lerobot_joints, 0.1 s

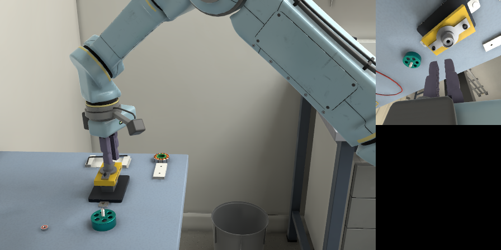R joints 24 45 -9 83 -10 65 -28, 565 -285 96, -5 3 -100, -43 -91 -1, 10. Torso joints 534. Base. Camera 360 487 502, 6 -92 -40, -100 -6 -1
{"j1.pos": 24.0, "j2.pos": 45.0, "j3.pos": -9.2, "j4.pos": 83.4, "j5.pos": -9.5, "j6.pos": 65.0, "j7.pos": -28.1, "grip.pos": 14, "t1.pos": 534.2, "forward.pos": 0.0, "left.pos": 0.0, "turn_left.pos": 0.0}

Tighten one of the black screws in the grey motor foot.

{"j1.pos": 27.4, "j2.pos": 44.0, "j3.pos": -2.8, "j4.pos": 84.7, "j5.pos": -15.1, "j6.pos": 61.6, "j7.pos": -47.4, "grip.pos": 14, "t1.pos": 534.2, "forward.pos": -0.1, "left.pos": 0.0, "turn_left.pos": 0.0}
